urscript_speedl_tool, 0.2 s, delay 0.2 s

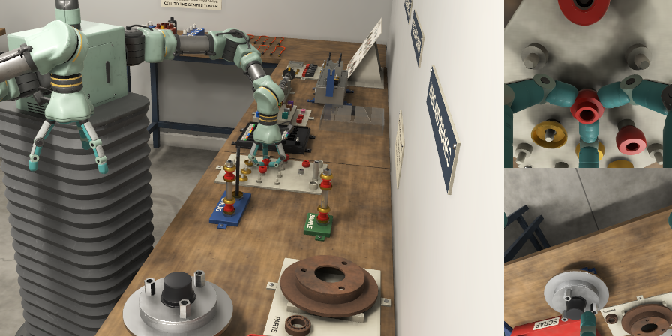R -356 493 1137, 0 100 0, 88 0 47, 142, tips 0 -82 147, 71 41 147, -71 41 147. L 69 770 1758, 0 100 0, 89 0 -46, 19, tips 0 18 131, 16 -9 131, -15 -8 131. Base. Camera 776, 1 40 91, 100 -3 0

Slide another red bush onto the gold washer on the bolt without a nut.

speedl(in_tool([0.000, 0.000, 0.000, 0.00, 0.00, 0.00]), a=5) # right
rq_move(0) # right
set_thumb([0.000, 0.000, 0.000]) # right
set_index([0.000, 0.000, 0.000]) # right
set_middle([0.000, 0.000, 0.000]) # right
speedl(in_tool([0.000, 0.000, 0.000, 0.00, 0.00, 0.00]), a=5) # left
rq_move(248) # left
set_thumb([0.000, 0.000, 0.000]) # left
set_index([0.000, 0.000, 0.000]) # left
set_middle([0.000, 0.000, 0.000]) # left
set_base([0.000, 0.000, 0.00])
